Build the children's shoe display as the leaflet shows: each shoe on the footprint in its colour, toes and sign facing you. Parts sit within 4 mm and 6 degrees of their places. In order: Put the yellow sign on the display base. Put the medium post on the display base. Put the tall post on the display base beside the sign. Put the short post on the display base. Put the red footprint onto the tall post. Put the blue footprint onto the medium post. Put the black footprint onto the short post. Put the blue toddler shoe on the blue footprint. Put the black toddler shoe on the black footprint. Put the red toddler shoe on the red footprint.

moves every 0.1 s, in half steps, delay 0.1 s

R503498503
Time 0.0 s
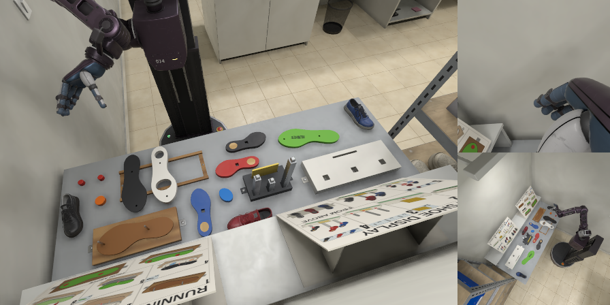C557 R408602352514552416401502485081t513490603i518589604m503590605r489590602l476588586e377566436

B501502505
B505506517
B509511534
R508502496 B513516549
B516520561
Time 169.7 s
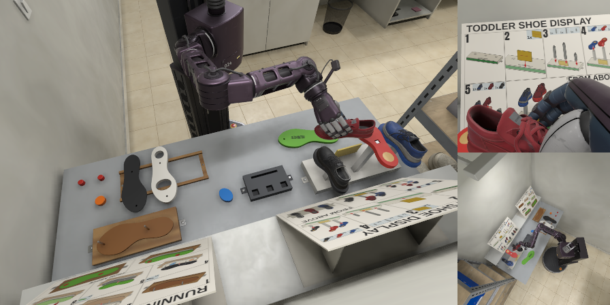C557 R580637361571566476486480403030t512518604i517563605m503559605r490561602l477570592e489611375

B529557445
B529558445
B528556447
B526553450
B523546456
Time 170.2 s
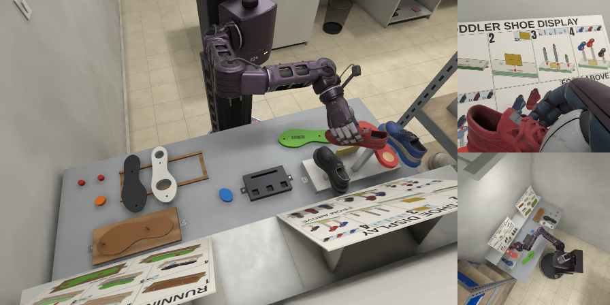C557 R586637353565566462467479408030t512518604i517562605m503559605r490561602l477570592e498611384

B519538464
B513528474
B508518484
B503508493
B500509492
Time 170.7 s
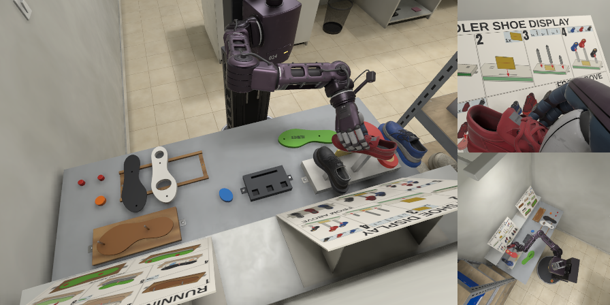C557 R589638347560566454456479413030t512518604i517562605m503559605r490561602l477570592e505611389

B500519483
B501532471
B501544461
B501554453
B502560447
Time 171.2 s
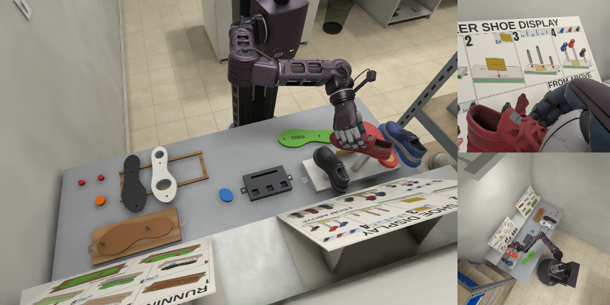C557 R587637349556566450449480416030t512518604i517562605m503559605r490561602l477570592e509611397

B503564443
B504566442
B503564444
Rt500508499i501496500 B503559448
B502551455
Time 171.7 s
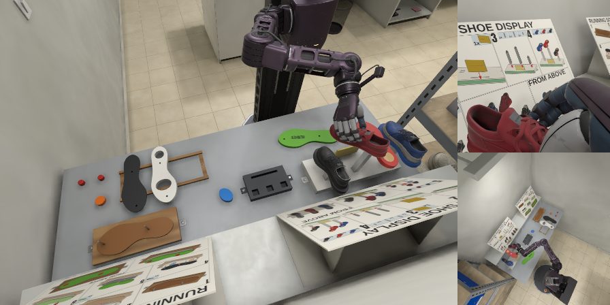C557 R588637354543566438432479430030t512518604i517562605m503559605r490561602l477570592e521611420

B501543462
B501532472
B501519483
B500508493
B496508493
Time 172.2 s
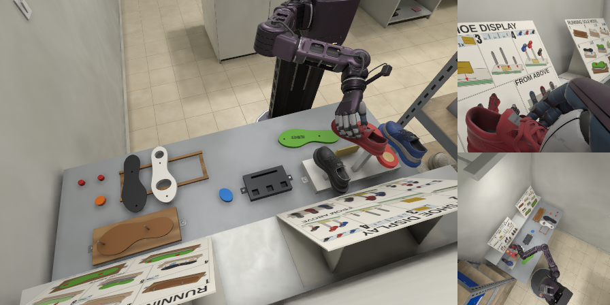C557 R588637356537566434425479437030t512518605i518562605m503559605r490561602l477570592e528611427

B492517484
B488530473
B484541464
B481550456
B479556451
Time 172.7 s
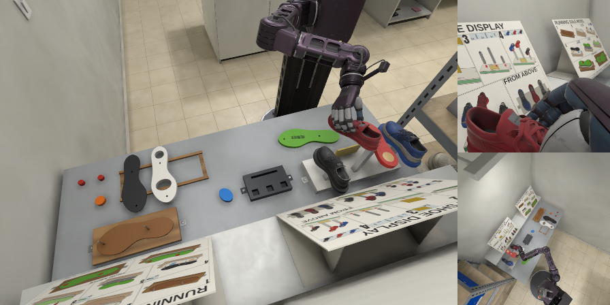C557 R587637364531566431419479445030t512518605i518562605m503559605r490561602l477570592e536611443

B478560446
B477562445
B478560447
B479557450
B481550455
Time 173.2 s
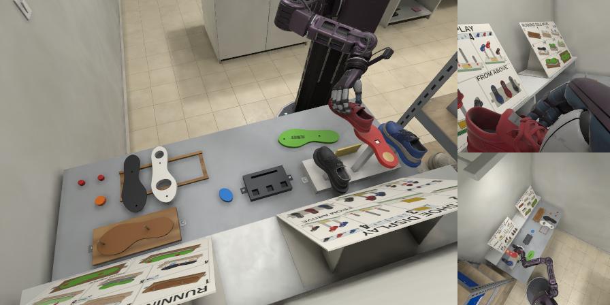C557 R588637379518566427411479460030t512518605i518562605m503559605r490561602l477570592e550611464

B484543461
B487534469
Rt502509498 B491522480
B496510491
hold
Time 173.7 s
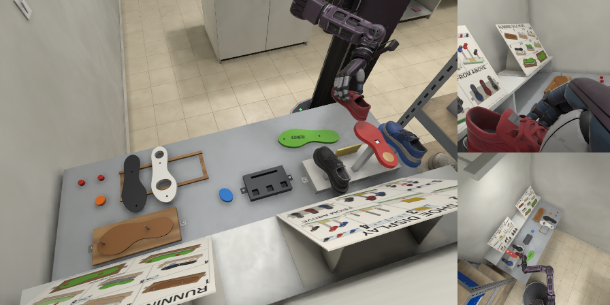C557 R592637390508566425406479472030t512518605i518562605m503559605r490561602l477570592e564611479

hold
hold
hold
hold
hold
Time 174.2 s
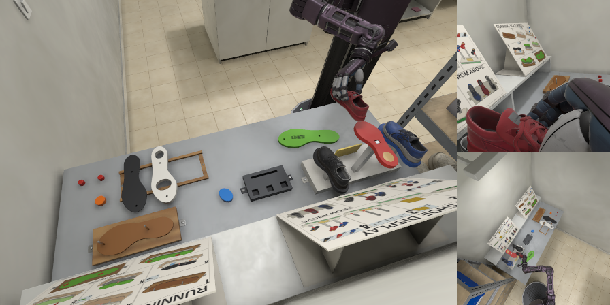C557 R591637390508566425406480472030t513518604i518562605m503559605r490561602l477570592e564611479

hold
R516492490e516486490
R533486475e536470478
R555480454e564456462
R567478436e587452452
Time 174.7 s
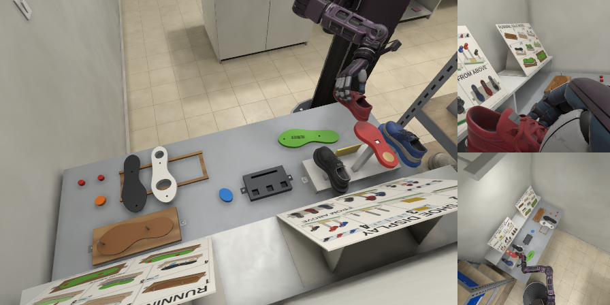C557 R593636388508566425406480472030t513518604i518562605m503559605r490561602l477570592e568608477

R568488422e596476444
R562502414500502500500e596508441
R546522414
R531534420
R515536440
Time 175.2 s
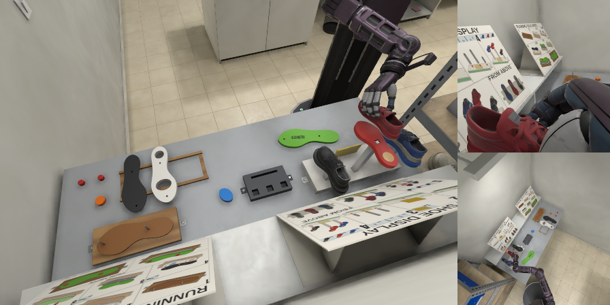C557 R608637366508566425406480473030t513518604i518562605m503559605r490561602l477570592e594609461

R506528464
R501514486
R500506497
hold
hold
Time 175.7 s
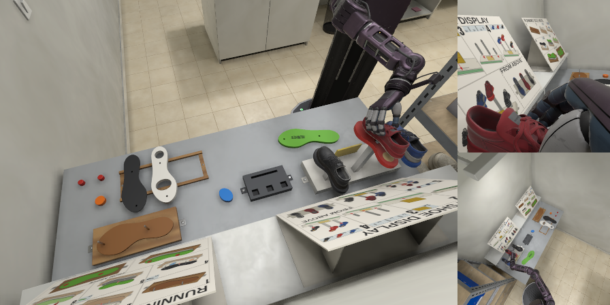C557 R609642359508566425406480473030t513518604i518562605m503559605r490561602l477570592e598613459

hold
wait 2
R503502503502500501500
R503508503503502500500
R502510501504502501500
R502510501504502501500
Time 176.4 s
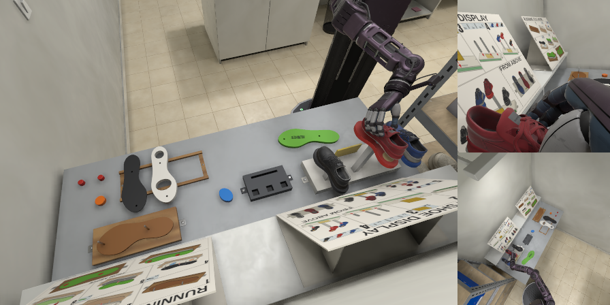C557 R609643359507567426406480473030t513518604i518562605m503559605r490561602l477570592e598614459

R502510501504502501500
R503510503t500508499
R503510503502500501500
R503510503
R502510501
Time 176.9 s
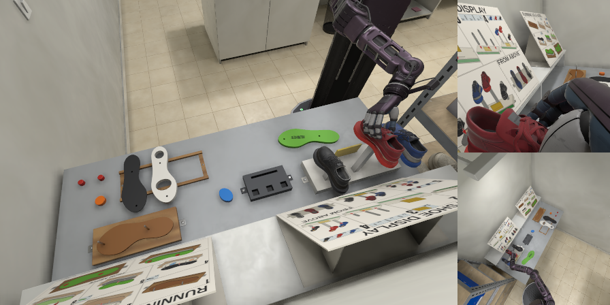C557 R609646359506569428406480473030t512518605i518562605m503559605r490561602l477570592e600616458

R502508501
R502498501
hold
hold
hold
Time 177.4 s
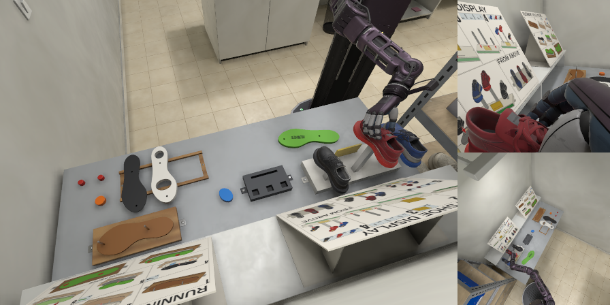C557 R609647359506569428406480473030t512518605i518562605m503559605r490561602l477570592e600616458

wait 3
R500504503498500496500
R502506504498500493500
hold
R501498498502500504500
R501498498
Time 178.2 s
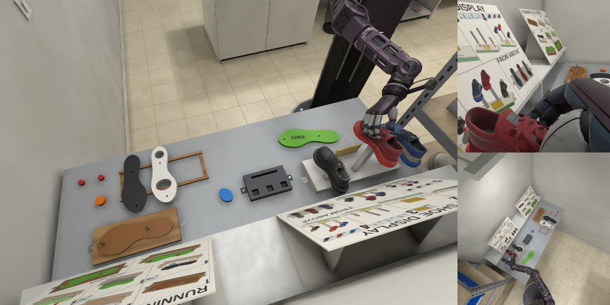C557 R609647359508568427405482473029t512518605i519562605m504559605r490561602l477570592e598616458

hold
hold
Rt501508498i499496499
hold
hold
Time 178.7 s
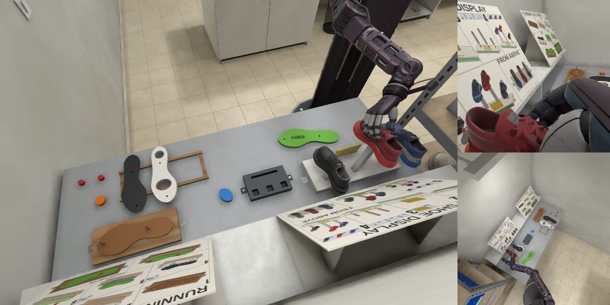C557 R609647359506569428406480473029t512518604i518562605m503559605r490561602l477570592e599616458

hold
R503500503500500497500
R502506501498500493500
R502508501498500493500
R502506501498500496500
R503498500502500504500
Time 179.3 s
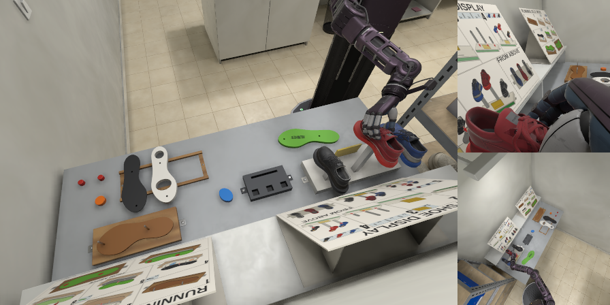C557 R609647359508567427405483474029t513519604i518562605m504559605r490561602l477570592e598617458

hold
hold
hold
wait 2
R502502501500500497500
R500506503498500493500
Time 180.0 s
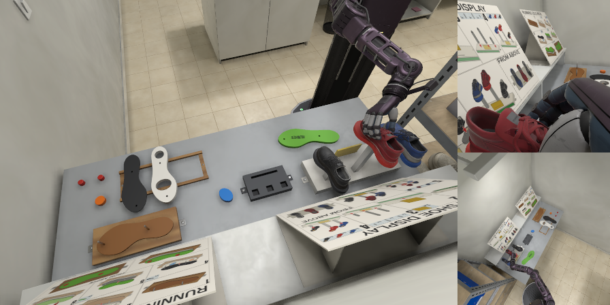C557 R609647359507568427405481473029t513519604i518562605m503559605r490561602l477570592e599616458

R500508503496500492500
hold
R503498500502500504500
hold
hold
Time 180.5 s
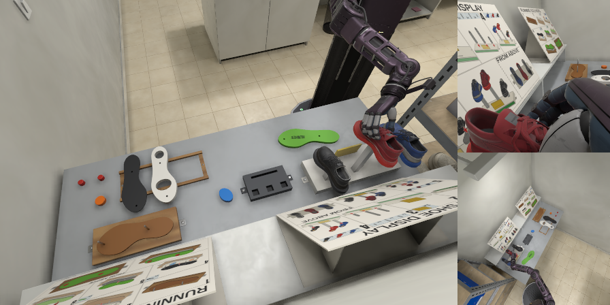C557 R609647359509567426405483474029t513519604i518562605m504559605r490561602l477570592e598617458

hold
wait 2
R502502501
R500506500499500494500
R499508502499498489500
hold
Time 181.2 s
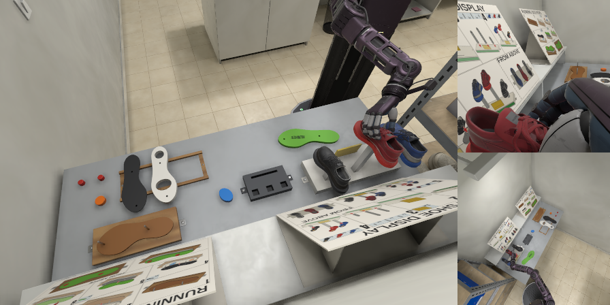C557 R609647359508567427405483474029t513519604i518562605m503559605r490561602l477570592e598617458

hold
Rt499507499
hold
hold
R503498500
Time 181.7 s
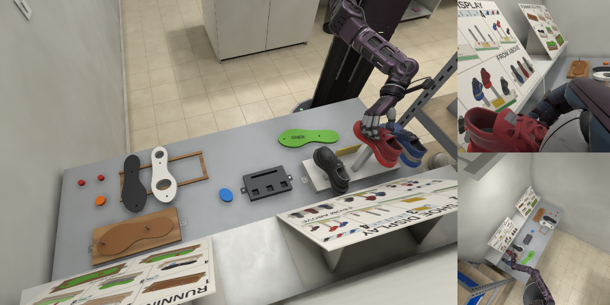C557 R609647359512567426405486473029t513518604i518562605m504558605r490561602l477570592e597617458

R503488500
R503480500
R502474501
R503478503
hold
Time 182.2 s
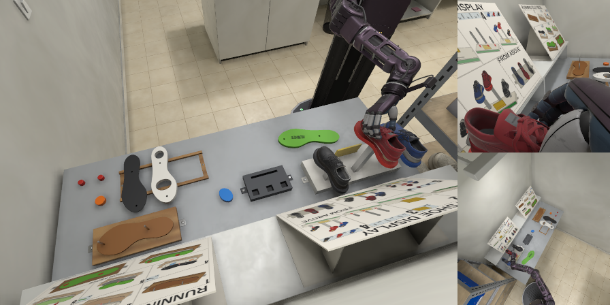C557 R609644359512567427405487473030t512518604i518562605m503558605r490561602l477570592e597615459

hold
hold
R502500501
R502504501498502496500
R502508501498504490500
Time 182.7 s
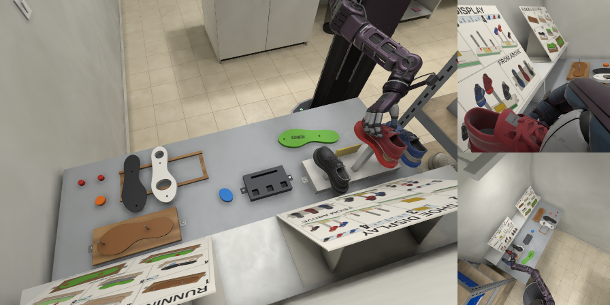C557 R609644359512567426405487473030t512518604i518562605m503558605r490561602l477570592e597615459

R502512501496504489500
R502512501498502490500
R503510503
R503510503
R502510501t502509499
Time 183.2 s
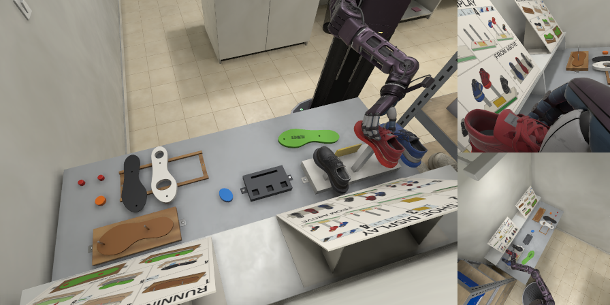C557 R609647359515564425403494475030t512518604i518562605m503558605r490561602l477570592e596618458

R502510501
hold
hold
R502498501t499508498
hold
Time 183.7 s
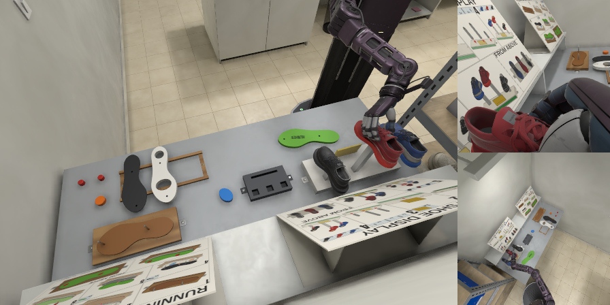C557 R609648359515564425403493475029t514519605i518562605m504558605r490561602l477570592e596618458

hold
hold
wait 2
R500502503497498500500
R500506503494494501500
R499508504494494501500
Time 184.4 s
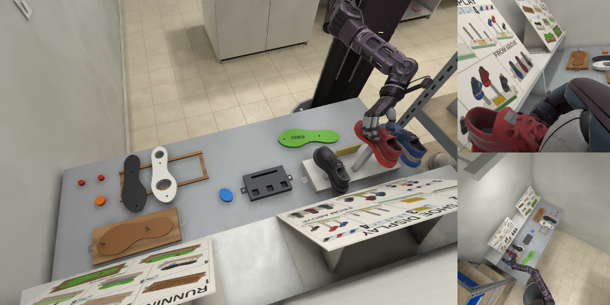C557 R609648359515564425404493475029t513519604i517562605m504558605r490561602l477570592e596618458

hold
Rt497507499
hold
hold
R502500501
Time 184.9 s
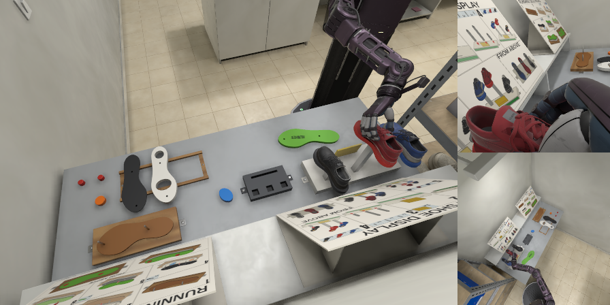C557 R609648359517562423404492472029t514519604i517561605m504558605r490561601l477570592e593619459

Rt496507498
hold
hold
R502498501
hold
hold
